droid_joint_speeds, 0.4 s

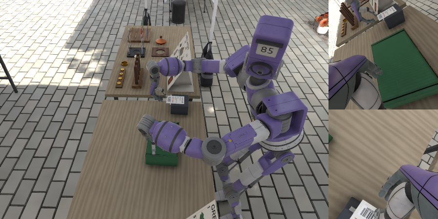R joints 75 53 -41 76 67 -105 25, 461 -369 89, -69 15 -71, 69 -15 -71, 25, tips 15 27 124, 21 67 126, 4 67 125, -13 68 122. L joints 104 21 -73 62 96 -83 -53, 575 60 145, -4 21 -98, 4 98 21, 96, tips 15 12 123, 21 -106 124, 4 -106 125, -13 -107 122. Torso joints 429. Base. Camera 647 856 1108, -12 -73 -67, -99 14 1

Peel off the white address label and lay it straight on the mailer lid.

[-0.20, 0.13, 0.06, 0.28, 0.08, 0.05, 0.13, 0.73, 0.000, 0.000, 0.000, 0.000, 0.000, 0.000, 0.000, 0.000, 0.000, 0.000, 0.000, 0.000, 0.00, 0.00, 0.00, 0.00, 0.00, 0.00, 0.00, 0.00, 0.000, 0.000, 0.000, 0.000, 0.000, 0.000, 0.000, 0.000, 0.000, 0.000, 0.000, 0.000, 0.000, 0.000, 0.000, 0.000]
